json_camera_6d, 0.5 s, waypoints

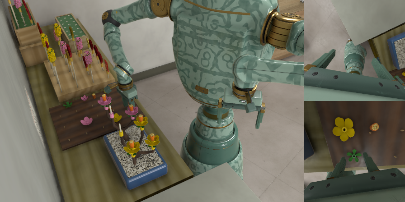R -108 29 1414, 7 77 63, -57 -48 66, 52. L 284 69 982, 6 78 63, -97 -11 22, 110. Base. Camera 949, -6 -77 -63
{"right": {"position": [-0.108, 0.029, 1.414], "rotation": [-0.816, 0.407, -0.411, -0.575, -0.484, 0.660], "gripper": 0.052}, "left": {"position": [0.284, 0.069, 0.982], "rotation": [-0.241, 0.623, -0.745, -0.969, -0.107, 0.224], "gripper": 0.110}, "base": [0.000, 0.000, 0.000]}

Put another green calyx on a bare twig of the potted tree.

{"right": {"position": [-0.107, 0.041, 1.424], "rotation": [-0.816, 0.406, -0.412, -0.574, -0.484, 0.660], "gripper": 0.052}, "left": {"position": [0.284, 0.069, 0.982], "rotation": [-0.241, 0.623, -0.745, -0.969, -0.107, 0.224], "gripper": 0.110}, "base": [0.000, 0.000, 0.000]}
